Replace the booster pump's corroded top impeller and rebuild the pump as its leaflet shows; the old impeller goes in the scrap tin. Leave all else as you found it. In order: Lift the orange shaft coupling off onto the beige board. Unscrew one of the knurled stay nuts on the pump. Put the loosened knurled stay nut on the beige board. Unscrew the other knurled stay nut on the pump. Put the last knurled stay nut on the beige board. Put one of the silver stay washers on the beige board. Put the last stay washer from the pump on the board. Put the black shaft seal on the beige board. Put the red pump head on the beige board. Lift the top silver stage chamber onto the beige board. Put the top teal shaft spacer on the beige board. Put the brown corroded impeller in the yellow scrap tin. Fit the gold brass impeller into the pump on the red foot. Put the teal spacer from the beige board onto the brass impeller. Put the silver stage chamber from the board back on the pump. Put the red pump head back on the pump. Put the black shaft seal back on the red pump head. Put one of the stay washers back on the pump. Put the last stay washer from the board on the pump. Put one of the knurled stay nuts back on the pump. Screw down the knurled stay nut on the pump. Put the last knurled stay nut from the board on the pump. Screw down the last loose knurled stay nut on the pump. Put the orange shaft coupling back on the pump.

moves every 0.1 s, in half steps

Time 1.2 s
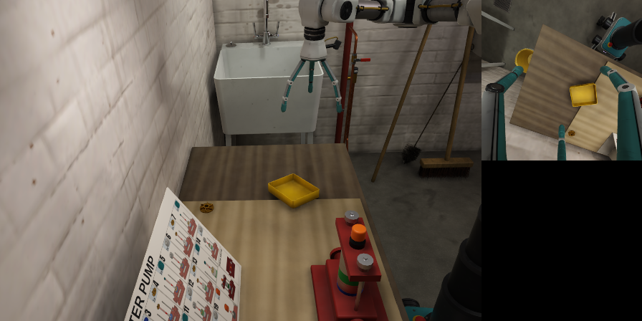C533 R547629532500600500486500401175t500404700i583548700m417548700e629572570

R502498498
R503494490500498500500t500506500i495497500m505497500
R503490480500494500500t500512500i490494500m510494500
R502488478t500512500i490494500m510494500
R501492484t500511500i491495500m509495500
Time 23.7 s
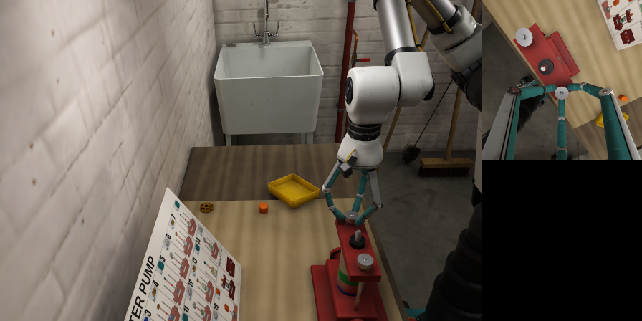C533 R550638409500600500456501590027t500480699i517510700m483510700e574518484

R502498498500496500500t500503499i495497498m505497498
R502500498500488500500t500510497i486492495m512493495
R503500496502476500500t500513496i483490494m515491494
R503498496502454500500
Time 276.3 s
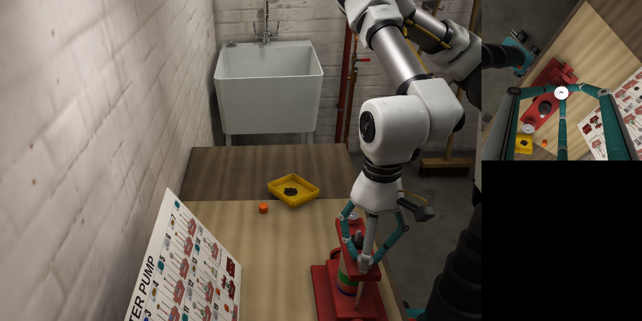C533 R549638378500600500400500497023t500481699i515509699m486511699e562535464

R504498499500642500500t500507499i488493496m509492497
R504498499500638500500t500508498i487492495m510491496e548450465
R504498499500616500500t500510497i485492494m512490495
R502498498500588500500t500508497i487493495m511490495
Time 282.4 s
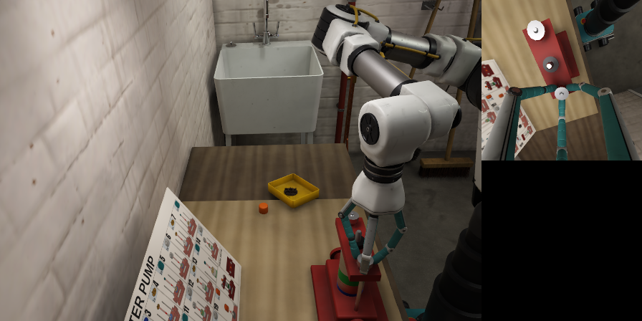C533 R549638378500600500552500414023t500482699i516508699m484510699e550557470

R500498498500644500500i484496495m513489495e515460494
R502498498500644500500t500512497
R500498498500644500500m514488494e520456491
R500498498500644500500i483495494
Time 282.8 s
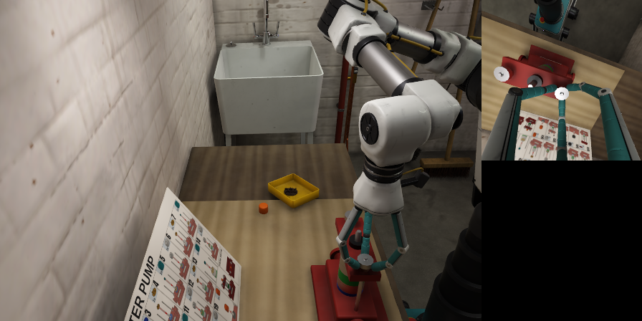C533 R549638378500600500467500405023t500482699i516508699m485510699e553550469

R500498498500644500500i482495494e525452486
R500498498500644500500t500512496m515487494
R500498498500644500500e529450482
R502498498500638500500i481496494m514487494
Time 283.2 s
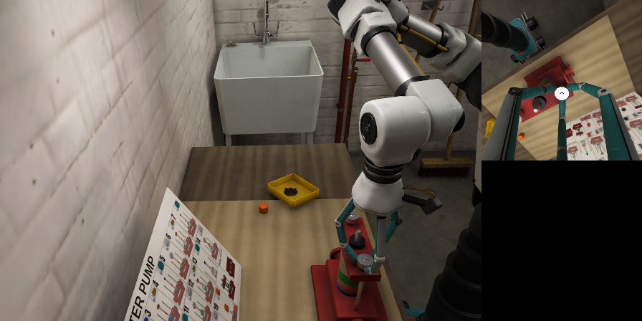C533 R549638378500600500407500464023t500482699i516508699m485510699e558541466

R500498498500612500500
R502498498500582500500e520470487
R500498500500558500500i480498494m513485494
R502498498500496500500
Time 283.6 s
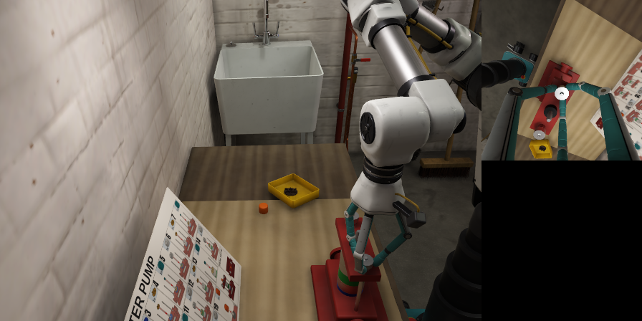C533 R549638378500600500400500510023t500483699i517507699m485511699e562535464

Ri479500494m512484494
hold
hold
hold
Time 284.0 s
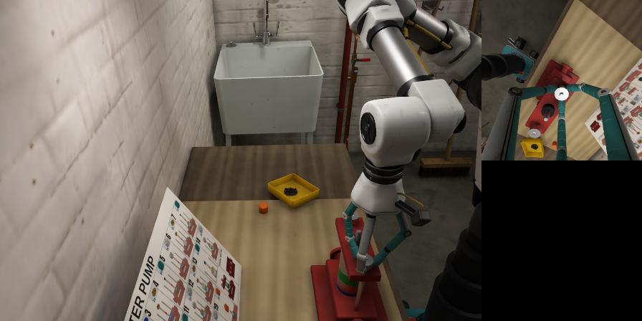C533 R549638378500600500400500500023t500483699i515509699m483510699e561536464

Rt500510497i485497495m513488494
Rt500504499i494499498m505495498
R502496500t500499500i501500500m499500500
R502492500t500499500i501501500m499500500
R502476500t500498500i501501500m498500500
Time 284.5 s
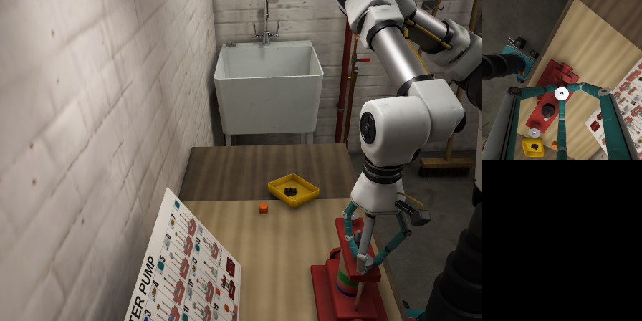C533 R549638378500600500400500500026t500481699i517509699m482510700e561536464

R502456500t500498500i501502500m498501500
R499436508500496500500t500496500i503503500m496502500
R493428519500490500500t500490500i509505500m492505500
R478438549500482500500m494504500e503486555
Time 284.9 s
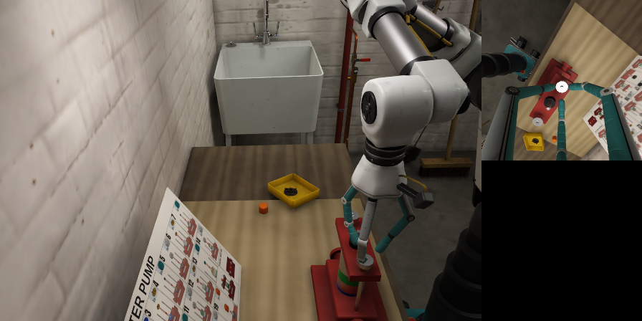C533 R549629379500600500400500498038t500475699i521513700m477513700e562533468

R465458580500474500500e497494581
R455482606500466500500
R449502618500458500500
R446520621502454500500
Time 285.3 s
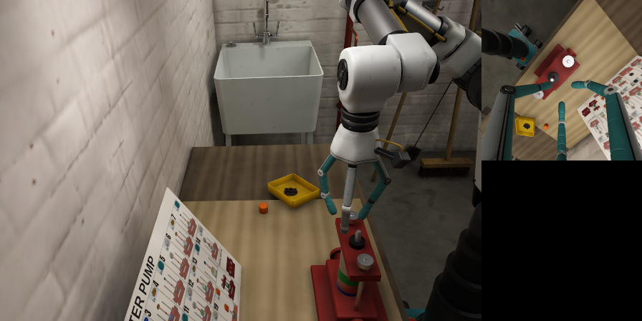C533 R542624393500600499402500482048t500470699i526515700m474515700e561534484

R447530619502450500500e489540608
R449536617502446500500e494544604
R449540616502444500500e498548601
R450546614502442500500e499556597
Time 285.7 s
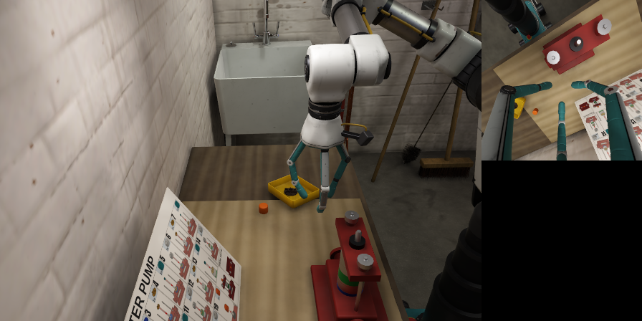C533 R531630417500600499414500449048t500470699i526515700m474515700e559542503

R450550614502442500500e503558594
R450554612500440500500e510558593
R450556610500440500500
R451562608502442502500
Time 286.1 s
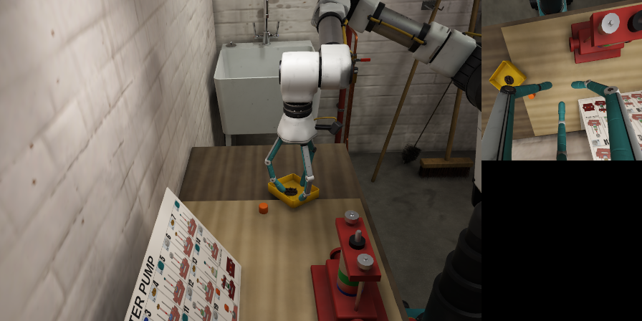C533 R522640438501600499438500422048t500470699i526515700m474515700e561552520

R451564606502442502500
R455568604502444502500
R455572602502448500500e519552558
R456578598502452500500
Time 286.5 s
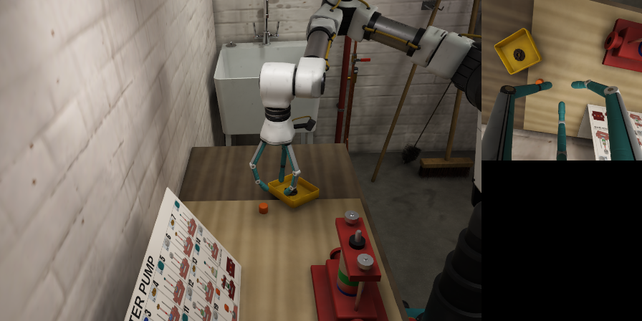C533 R513652457500600499468500405048t500470699i526515700m474515700e564563532

R459584591502454500500
R465592580500460502500
R472594564500466502500
R483584542500478502500e500546512
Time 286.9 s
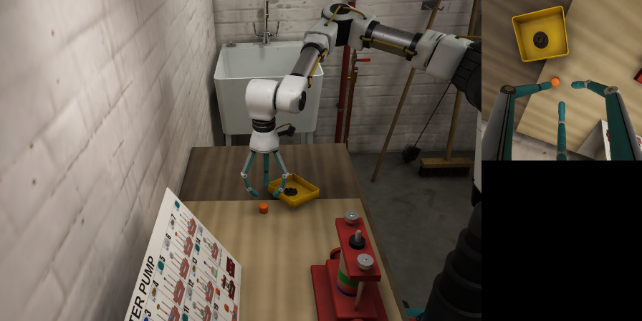C533 R507668472501600499492499400048t500470699i526515700m474515700e566573538

R491564519502488502500
R499536504502494502500
hold
hold
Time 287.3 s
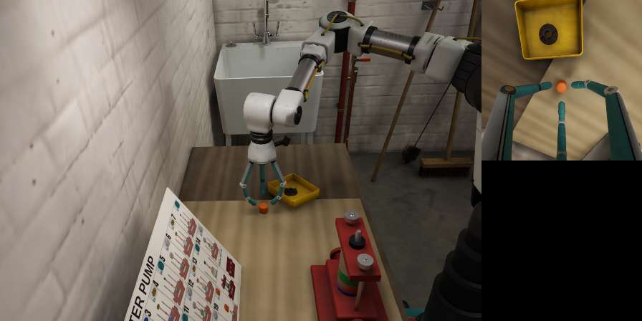C533 R505677475500600500498500400048t500470699i526515700m474515700e565576539

hold
R502518498t500502500i497499500m503498500
R502538498t500504500i495498500m505497500
R502548498t500504500i495497500
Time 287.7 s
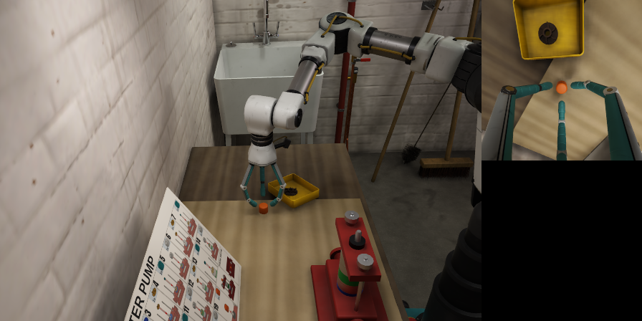C533 R505680475500600500498500400042t500472699i524514700m477513700e565578538

R500540498t500504500i496497500m505497500
R502522498t500504500i496497500m505497500
Rt500504500i496497500m505497500
Rt500504500i495498500m505497500
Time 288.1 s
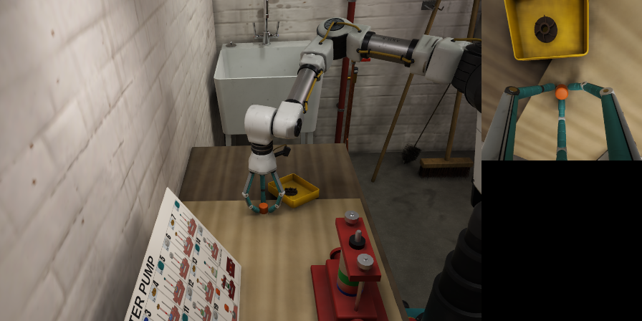C533 R505686475500600500498500400029t500477699i518510700m483510700e564581538

Rt500504500i495498500m505497500
Rt500504501i495498500m505497500
Rt500501500i498499499m503499499
Rt500504498i493496497m508496497
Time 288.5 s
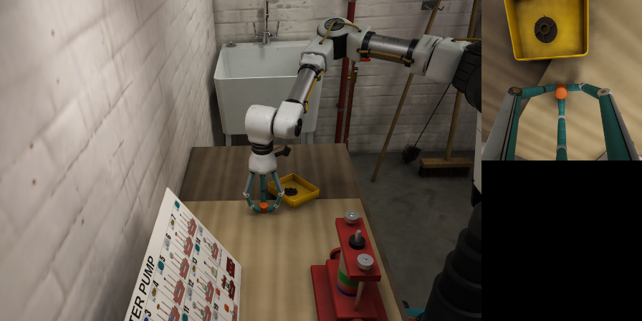C533 R505686475500600500498500400024t500480700i516509700m485508700e564581538

Rt500508497i488493496m512493495
R500490498i489494496m511494496
R500480498t500507498
R500456498e506474503
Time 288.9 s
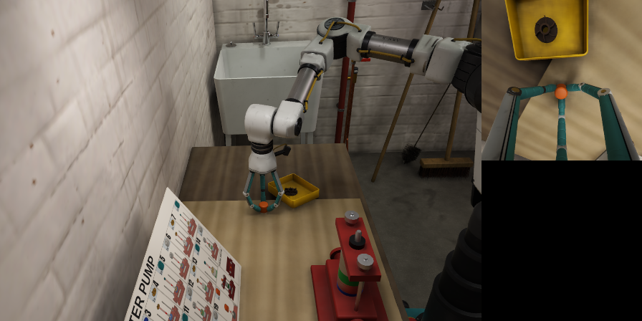C533 R505685475500600500498500400022t500481699i515508699m486508700e564581538

R503434494500498500500
R511412481500490500500
R522402465500480500500
R533398444500468498500
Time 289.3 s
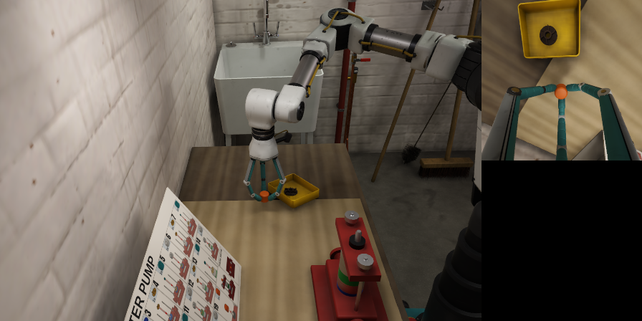C533 R507671472500600500504500400022t500481699i515508699m486508700e566574539

R540398427500460498500e495450479
R548402414500452498500e487450466
R551408407500448500500e489450466
R553412405500444500500
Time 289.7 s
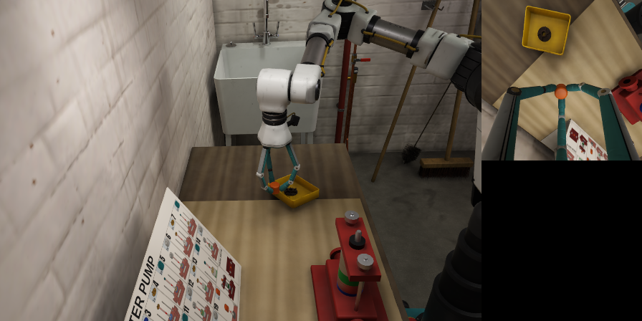C533 R514654459500600500530500405022t500481699i515508699m486508700e564564534

R554416401500440500500
R556420400500438500500
R557424398500436498500
R557426396500436498500e481462438
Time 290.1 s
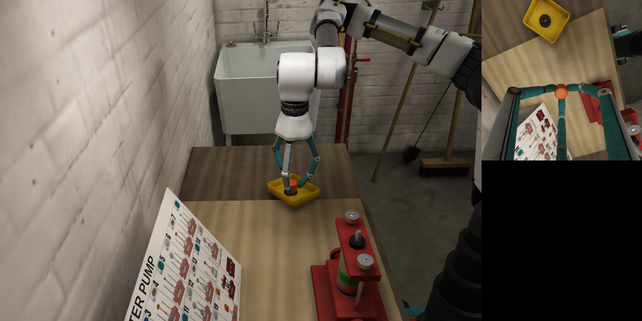C533 R524640441500600500563500422022t500481699i515508699m486508700e561558524

R559428396500436500500e482462432
R560432392500436500500e483466430
R562436392500438500500e482472424
R562442388500442498500e481476416
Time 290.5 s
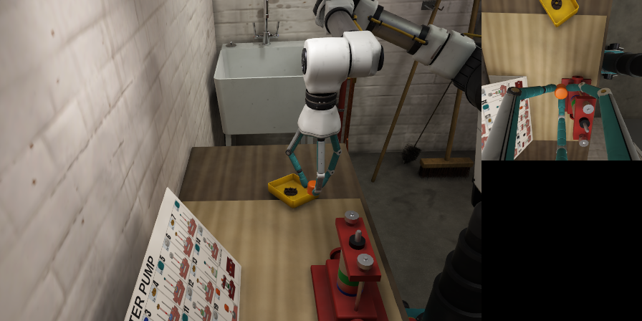C533 R534628423500600500588500453022t500481699i515508699m486508700e557551511

R562450386500444498500e483478412
R562460386500450500500e484486408
R562474388498456500500i489495496m510493496e488488409
R553502405498464500500
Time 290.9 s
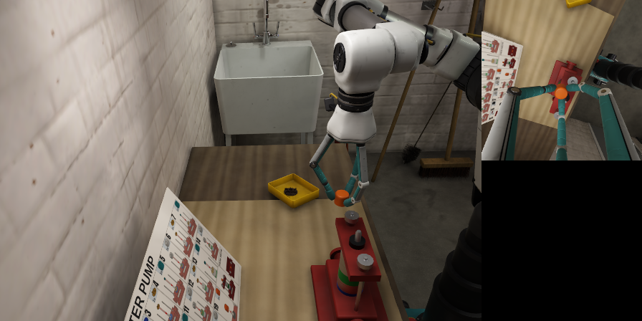C533 R545621403500600500599500483022t500481699i515508699m486508700e555547494

R540526427498474500500
R525544459500484500500
R511544481500492500500
R505530495
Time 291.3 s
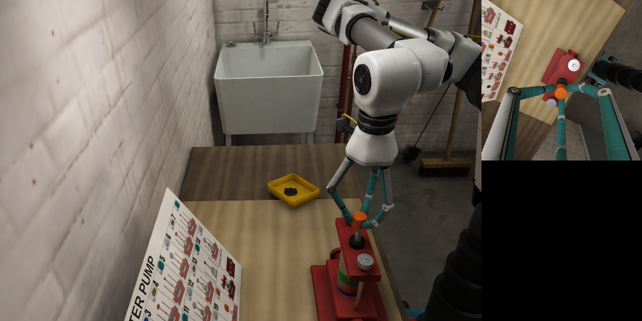C533 R550627394500600500600500495022t500481699i515509699m486507700e553550485

R502514498498498500500
hold
hold
hold
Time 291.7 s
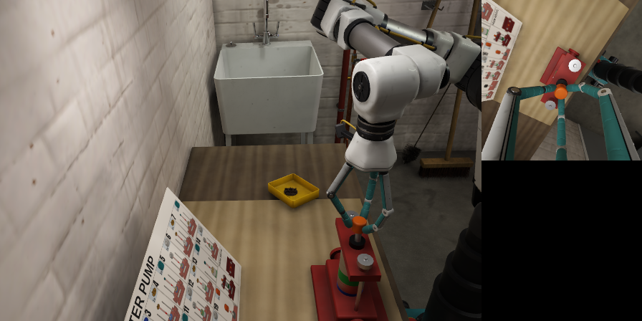C533 R550629394500600500600500496022t500481699i515509699m486507700e552551486

R505502497t500509497i488493496m514493495
R507504497t500516494i479488491m522488490
R507510497t500521492i474485488m528485487
R505512497t500520493i473485488m527484487
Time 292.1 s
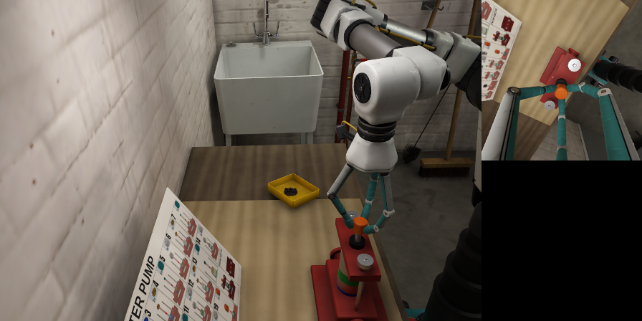C533 R550630394500600499600500496021t500482698i514509699m487508699e552552485

R503516496i473484488m526483488
R502516498m525482488
R502518498
R502518498
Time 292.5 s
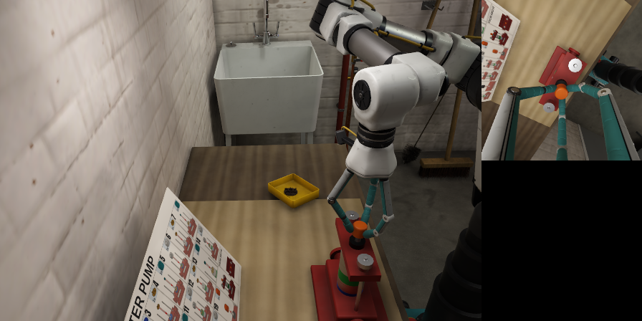C533 R550632394500600499600500496020t500482698i514509699m487508699e551553485

R502522498
R502524498
R502528498e496510497
R502532498
